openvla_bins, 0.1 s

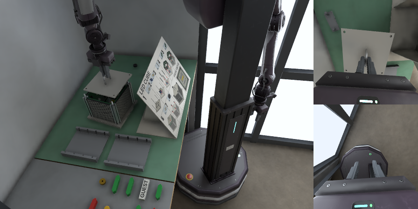R 581 71 1442, 8 69 72, 38 64 -67, 40. L -231 -138 1106, 8 69 72, 92 23 -32, 8. Base. Camera 1724, -8 -69 -72

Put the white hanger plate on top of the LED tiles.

128 128 128 128 128 128 93 127 131 125 128 128 128 0 128 128 128
